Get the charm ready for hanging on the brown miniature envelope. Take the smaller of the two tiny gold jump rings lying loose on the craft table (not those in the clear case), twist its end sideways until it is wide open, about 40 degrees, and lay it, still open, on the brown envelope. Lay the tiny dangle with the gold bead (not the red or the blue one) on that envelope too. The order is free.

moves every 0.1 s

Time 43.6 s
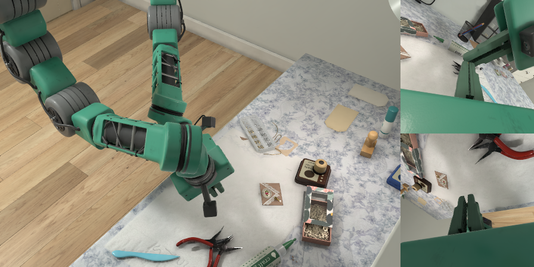C544 R509699408531589533416542465006e426675449 L507696404545518413420465451003e472681554

hold
hold
hold
hold
L496497507
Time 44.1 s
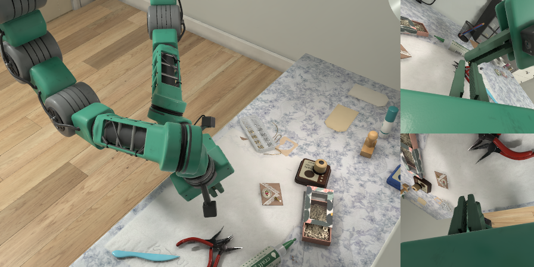C544 R508699407530589533416542465006e426675449 L507696405545517413420465451012e472682554

L493496517
L495496529499499502500
R502501502499498500500 L502494537497496504500
R514506509494489501500 L519493541494493508500
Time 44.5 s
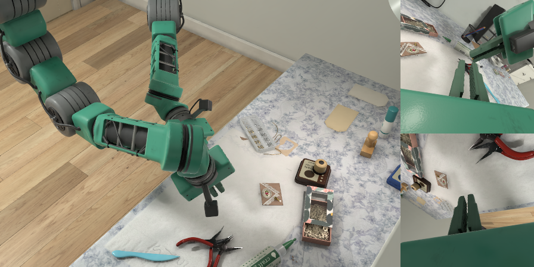C544 R509699408529590533417541461006e427675449 L506693419548517414424460450012e471682566

R527511516490480502500 L536494541491491511500
R535512519488475503500 L545495542490490512500
R535512518487474503500 L544496541490490512500
R533512517487475502500 L542495540490490512500
